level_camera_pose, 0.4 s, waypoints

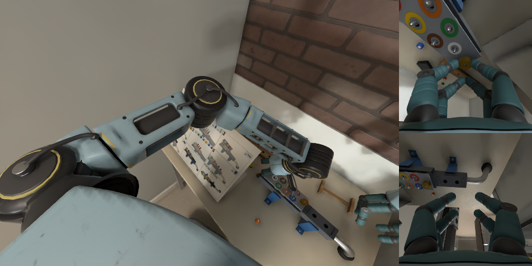R 457 445 34, -25 94 -23, 69 1 -72, 33, tips 19 -24 131, 19 25 131, -19 24 131, -19 -24 131. L 275 524 230, -1 94 34, -100 0 -5, 17, tips 18 15 131, 19 -18 130, -19 -6 130, -19 6 130. Base. Camera 1497, 0 80 60, 100 0 0
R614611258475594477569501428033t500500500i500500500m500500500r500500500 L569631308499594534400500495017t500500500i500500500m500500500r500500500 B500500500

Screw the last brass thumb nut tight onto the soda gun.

R614611258475594476570501429033 L570631308512594533406500535002t500493497i500512495m500511494r500489494
